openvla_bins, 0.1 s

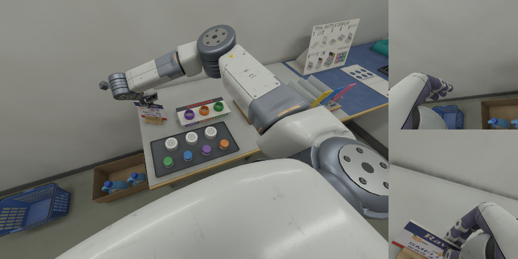R -229 -122 653, 0 55 84, 24 -81 53, 0, tips 15 39 124, 24 52 125, 6 53 125, -10 40 63, -21 39 57. L -437 -24 199, 0 55 84, 73 57 -37, 96, tips 15 12 123, 21 -106 124, 4 -106 125, -13 -107 122, -28 -104 102. Base. Head -26 57. Camera 604, 0 -54 -84

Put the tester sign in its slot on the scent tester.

130 121 119 128 128 127 0 128 128 128 128 127 128 128 127 128 128 128 128 128 128 128 128 128 128 128 128 128 255 128 128 128 128 128 128 128 128 128 128 128 128 128 128 128 128 128 128 128 128
